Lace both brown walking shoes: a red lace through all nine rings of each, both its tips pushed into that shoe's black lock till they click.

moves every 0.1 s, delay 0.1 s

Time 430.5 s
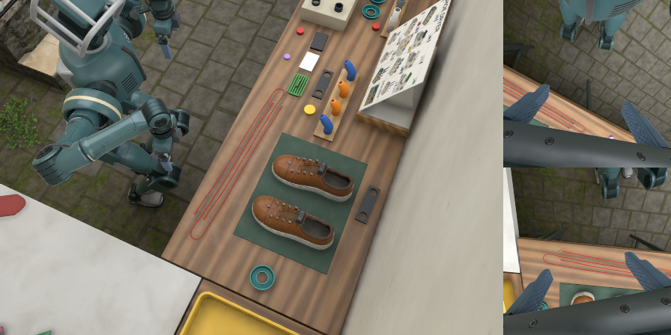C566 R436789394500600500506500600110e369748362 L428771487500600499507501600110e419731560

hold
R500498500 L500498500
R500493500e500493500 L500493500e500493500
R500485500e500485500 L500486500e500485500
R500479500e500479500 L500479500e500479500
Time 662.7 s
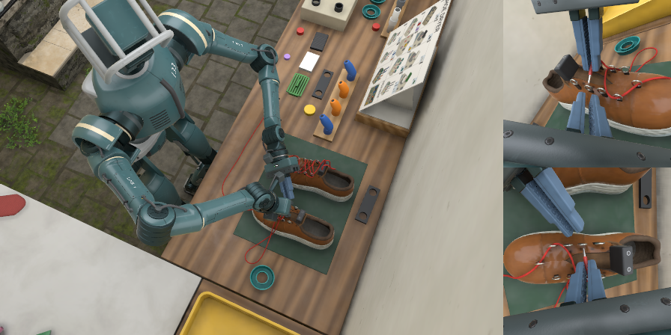C566 R524826358541591509589462475005e442743322 L528826370522537410425565508008e509794493

R503504503 L502502497507505513500
R502503504 L500502497504504511500
R501502504 L498502496501504508500
R501502504 L496503495500504507500
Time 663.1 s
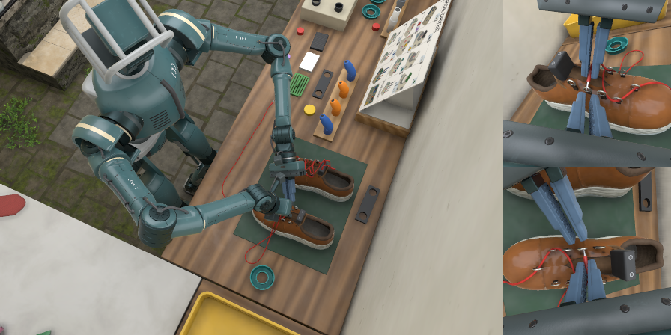C566 R525828360542590510589462475005e443744322 L527827368507547412415549520008e516776487

R502502504 L500502497500503507500e507434461
R502502505 L506501498501503507500
R503501506 L506503498501504507500
R502500505 L501503499501503505500
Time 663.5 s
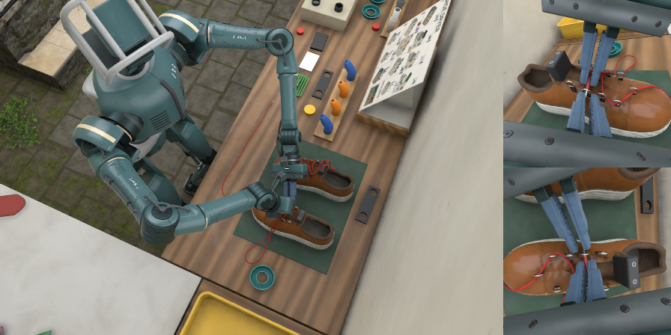C566 R526829362542590510589462474005e444745323 L528828367498547412412542524008e516752469

hold
hold
R500500500 L500501500
hold
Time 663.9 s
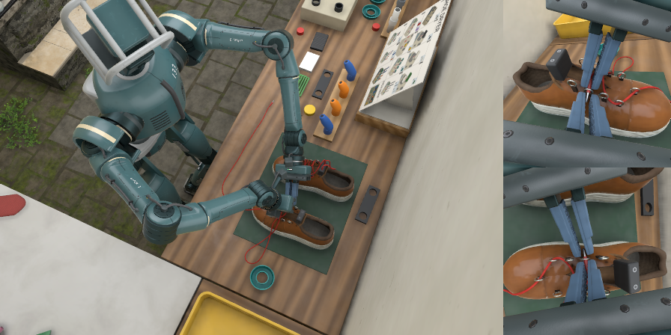C566 R526829363542590510589462475005e445745324 L528829367495547412411539526008e516751468

L500501500501500500492
hold
L500500500500500500500
hold
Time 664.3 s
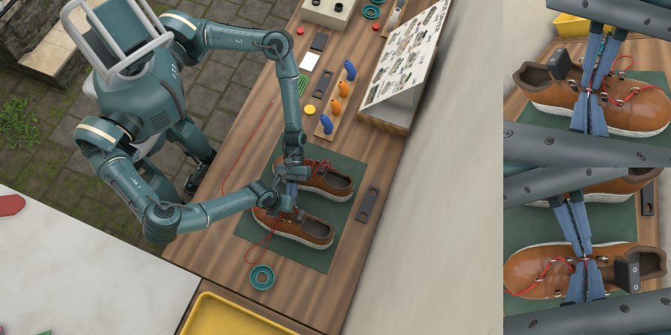C566 R526829363542590510589462475005e445745324 L528829367495548412411538526002e516751467

hold
hold
R500500500500500499510
R500500500500500499505
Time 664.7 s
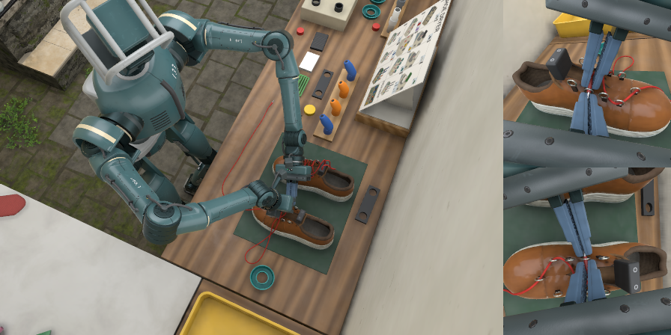C566 R526829363542590510589461475009e445745324 L528829367495548412411538526002e516751468

hold
hold
R500500500 L501501502501500500500
L503503507504499499500
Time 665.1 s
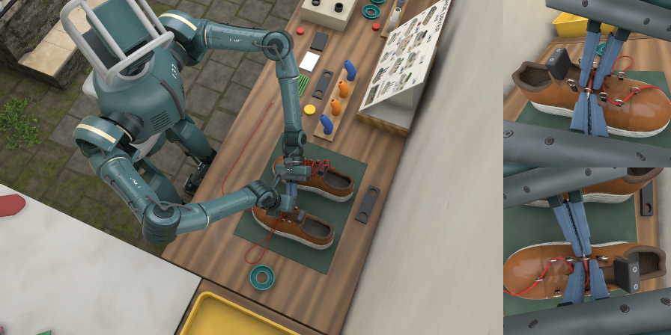C566 R526829363542590510589461475009e445745324 L528829367495548413411538526002e516751468

L504503510507497498500e501495507
L505501512510496497500e501492510
L505499514511495496500e499485507
L504497514512494496500e497480502
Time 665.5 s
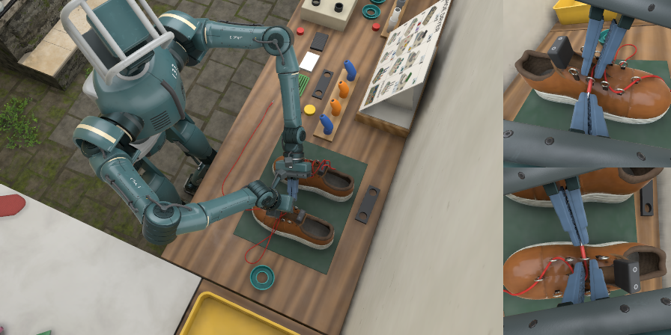C566 R526829363542590510589461475009e444745324 L530830372502559419411538526002e516747471

R499498499 L502497514512495497500e496480500
R497493499 L502496514510496497500e496481499
R496489502503499500500 L501495515507497498500
R496487507507497498500 L500491515504498499500
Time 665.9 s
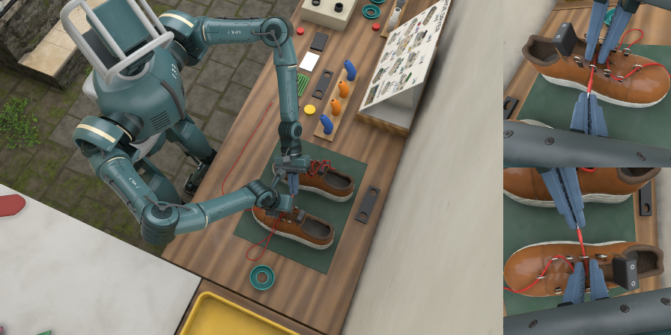C566 R525826363542590512589461475009e443744322 L531828378510570429411538526002e514739471

R498488512510495497503 L499489512502499500500
R501492519512495497500 L499491508501500500500
R505495524511495497500 L499494504
R508497529509496497500 L499497503
